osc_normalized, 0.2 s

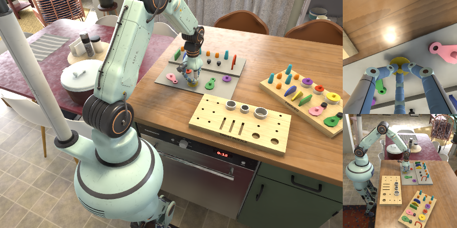R 497 -69 955, 0 0 -100, 74 67 0, 10, tips 0 -13 146, 12 6 146, -11 6 146. Base. Camera -344 -430 1690, 59 35 -73, 45 -89 -6

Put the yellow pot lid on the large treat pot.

[0.000, 0.000, 0.006, 0.000, 0.000, 0.000, 1.00, 0.000, 0.000, 0.000, 0.000, 0.000, 0.000, 0.000, 0.000, 0.000, 0.000, 0.000, 0.000]
